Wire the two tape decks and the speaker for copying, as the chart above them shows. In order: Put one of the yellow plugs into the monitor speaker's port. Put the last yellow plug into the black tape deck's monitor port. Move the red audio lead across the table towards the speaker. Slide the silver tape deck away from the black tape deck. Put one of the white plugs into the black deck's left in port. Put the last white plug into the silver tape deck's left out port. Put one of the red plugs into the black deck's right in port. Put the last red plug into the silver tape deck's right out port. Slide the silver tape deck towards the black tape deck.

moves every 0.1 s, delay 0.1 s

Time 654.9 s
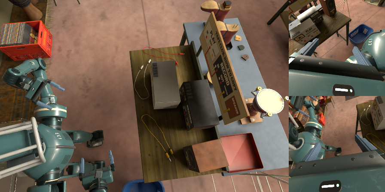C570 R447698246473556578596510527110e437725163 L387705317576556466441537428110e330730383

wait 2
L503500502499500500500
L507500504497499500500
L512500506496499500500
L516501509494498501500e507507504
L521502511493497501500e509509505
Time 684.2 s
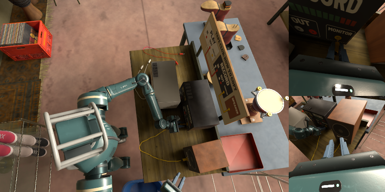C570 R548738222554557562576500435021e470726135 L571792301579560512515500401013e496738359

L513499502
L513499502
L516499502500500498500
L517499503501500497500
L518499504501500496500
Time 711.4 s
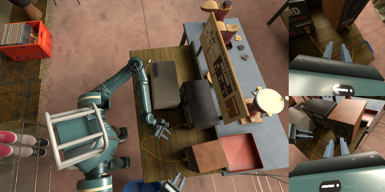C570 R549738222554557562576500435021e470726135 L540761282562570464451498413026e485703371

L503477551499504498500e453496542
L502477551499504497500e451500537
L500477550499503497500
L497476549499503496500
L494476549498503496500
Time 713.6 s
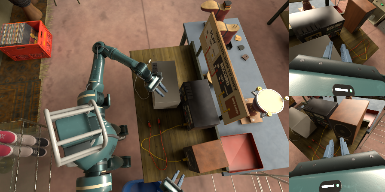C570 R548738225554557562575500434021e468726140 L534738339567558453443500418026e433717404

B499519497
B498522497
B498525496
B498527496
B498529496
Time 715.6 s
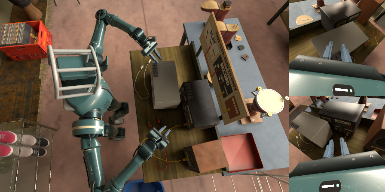C570 R532738286558557558571500429021e446726208 L527738400564558449437500422026e431717474

B497540494
B497540494
B497539494
B497538494
B497536495
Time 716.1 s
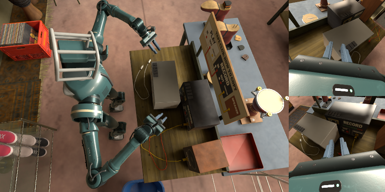C570 R529738304559557556569500428021e441726228 L525738418562557447435500424026e432717494

B497535495
B498534495
B498532495
B498530496
B497528496
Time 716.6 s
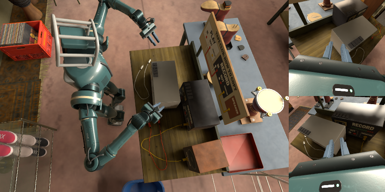C570 R526738320560557555568500426021e437726244 L525738434561557446434500425026e433717511

B498525496
B498523496
B498521497
B498519497
B499516498
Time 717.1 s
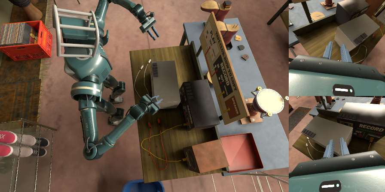C570 R524738331561557555567500425021e434726256 L524738445561558445433500426026e433717522

B499514498
B499511499
B499508499
B500505499
hold
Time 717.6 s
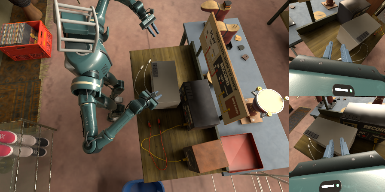C570 R523738336561557554566500425021e433726261 L524738450560557445432500426026e434717527

hold
hold
hold
hold
R503505495500497500500
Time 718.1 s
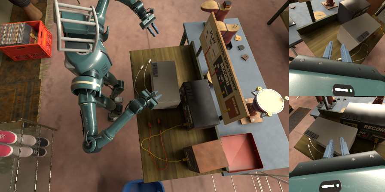C570 R523738336561557554566500425021e433726261 L524738450560557445432500426026e434717527

R505512489500493500500
R509522482500487500500
R512529477500482500540
R513536474500478501540
R513540475500475500540
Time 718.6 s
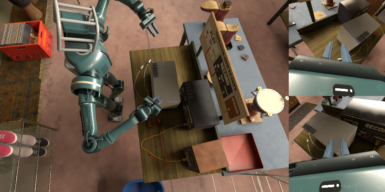C570 R528750327545558568583501444033e435729261 L524738450560557445432500426026e434717527

R512543479499474500540
R511546484499475500540
R510548492499476500539
R508550499499478499500
R507549506498480499500
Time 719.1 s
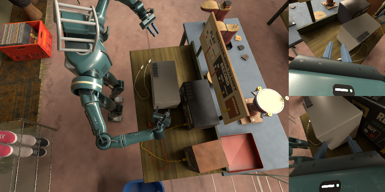C570 R533771320514557581598501482073e452740269 L524738450560558445432500426026e434717527

R505547508498484499500
R502539509498488499500
R500529508499492499500
R499516508e507503506
R499507508499499500500
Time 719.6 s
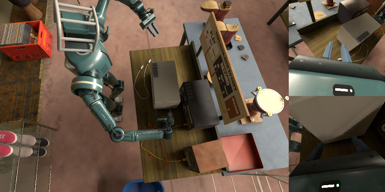C570 R534790324496558581600500505090e463747278 L524738450560558445432500426026e434717527

R500501505
R500500502500500500500
hold
R500500500
R500500501
R500500504
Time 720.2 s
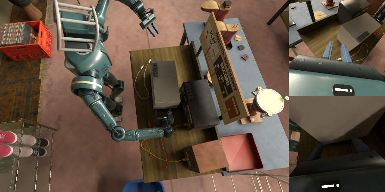C570 R534791326496559581600500506090e463747278 L524738450560558445432500426026e434717527

R500500507
R499500509
R497500511500501500500
R496500516500503500500
R495499522501504500500
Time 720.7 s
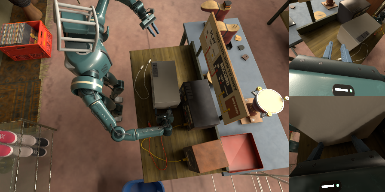C570 R533792328496559580600500505090e461747277 L524738450560558445432500426026e434717527

R494498528501505500500
R493499531501505500500
R493499532502504500500
R493499531502503500500
R494499530501503500500
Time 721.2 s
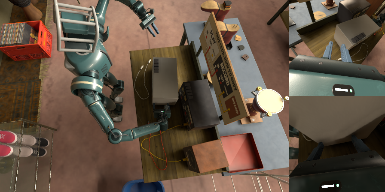C570 R530791339504559580600500495090e458747275 L524738450560558445432500426026e434717527

R494499527501503500500
R496499524
R497499519501500500500
R498499515
R498499512502499500500
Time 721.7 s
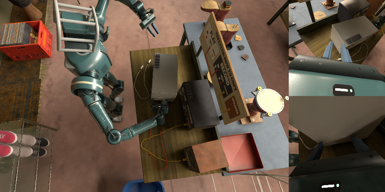C570 R529792345508560580600499491090e457747274 L524738450560558445432500426026e434717527

R499499509
hold
hold
hold
R499499508500500500500
R499499511
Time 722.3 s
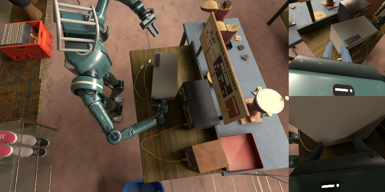C570 R529792347508559580600500491090e457748274 L524738450560558445432500426026e434717527

R499499517501501500500
R500499523501501500500
R499499530501502500500
R499498535
R499499536501501500500
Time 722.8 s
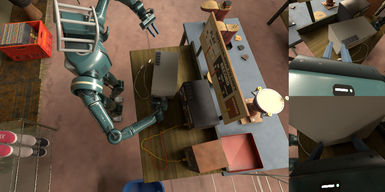C570 R529792353511560579599500486090e458748275 L524738450560558445432500426026e434717527

R499498535
R499498535502500500500e514501510
R499498535502500500500
R499498536501500500500
R500499535501500500500
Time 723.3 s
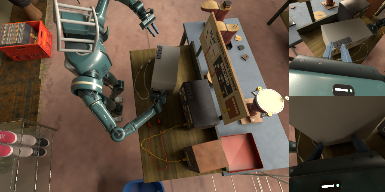C570 R529792366514559579598500482090e463748279 L524738450560558445432500426026e434718527

R500498532
R500499528501500500500
R499499524
R500498520
R500498515
